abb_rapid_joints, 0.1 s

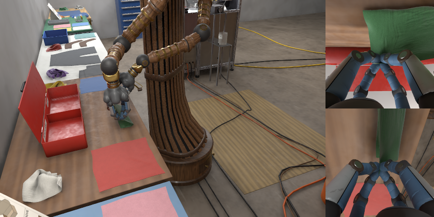R joints -15 -46 82 107 49 -97 -64, -6 -720 926, 4 5 -100, 99 13 5, 2, tips 0 -11 177, 11 0 177, 0 10 175, -10 -1 175. L joints -64 52 -84 64 52 -30 -44, -168 -593 944, -48 -58 -66, 84 -9 -53, 5, tips 0 13 176, 10 2 174, -2 -11 175, -12 0 174. Torso joints 532. Base. Camera 715 -1546 1599, -42 75 -51, 88 47 -3
T_ROB_R: MoveAbsJ [-15.4,-46.2,82.2,106.8,49.2,-97.0,-64.3], vmax, fine, tool0;
T_ROB_R: g_MoveTo 2.0;
T_ROB_R: Set_thumb [0.0,-11.5,177.2];
T_ROB_R: Set_index [11.0,0.4,176.8];
T_ROB_R: Set_middle [0.0,10.2,175.2];
T_ROB_R: Set_ring [-9.9,-0.8,175.3];
T_ROB_L: MoveAbsJ [-64.0,52.1,-84.3,64.2,52.0,-29.6,-43.8], vmax, fine, tool0;
T_ROB_L: g_MoveTo 4.6;
T_ROB_L: Set_thumb [0.0,12.9,175.8];
T_ROB_L: Set_index [10.2,2.3,174.4];
T_ROB_L: Set_middle [-1.6,-11.3,174.8];
T_ROB_L: Set_ring [-11.7,-0.4,174.5];
Set_torso [531.6];
Set_base [0.0,0.0,0.0];

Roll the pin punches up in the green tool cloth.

T_ROB_R: MoveAbsJ [-16.3,-46.2,83.3,103.9,50.8,-96.4,-65.8], vmax, fine, tool0;
T_ROB_R: g_MoveTo 0.0;
T_ROB_R: Set_thumb [0.0,-2.4,171.8];
T_ROB_R: Set_index [-3.3,0.2,168.0];
T_ROB_R: Set_middle [0.2,-1.1,168.2];
T_ROB_R: Set_ring [0.7,0.2,168.7];
T_ROB_L: MoveAbsJ [-66.9,53.4,-84.0,60.6,54.4,-30.3,-44.8], vmax, fine, tool0;
T_ROB_L: g_MoveTo 0.0;
T_ROB_L: Set_thumb [0.0,5.2,171.6];
T_ROB_L: Set_index [-1.0,-0.3,167.3];
T_ROB_L: Set_middle [-0.4,0.4,168.1];
T_ROB_L: Set_ring [0.5,-0.5,167.2];
Set_base [0.0,0.1,0.0];
